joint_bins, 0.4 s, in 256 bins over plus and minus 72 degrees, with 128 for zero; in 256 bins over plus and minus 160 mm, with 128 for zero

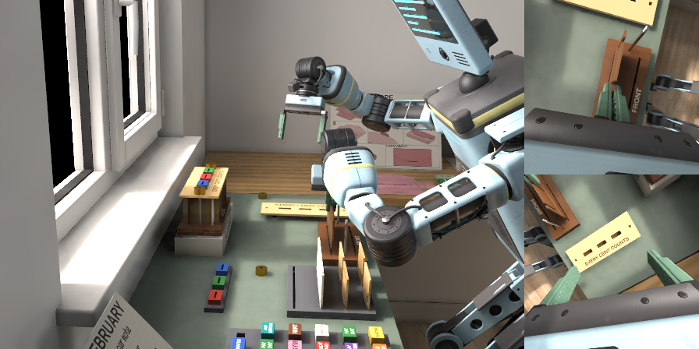R joints 100 54 -42 98 -87 104 -31, 537 -308 223, 12 34 -93, 95 -32 0, 110. L joints 91 19 -59 108 -108 91 -12, 457 -22 107, 1 -43 -90, -100 -1 -1, 3. Torso joints 345. Base. Camera 572 1526 634, 4 -96 -28, -100 -5 2

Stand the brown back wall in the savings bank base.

128 128 128 128 128 128 128 255 128 127 126 126 126 128 128 1 128 128 128 128
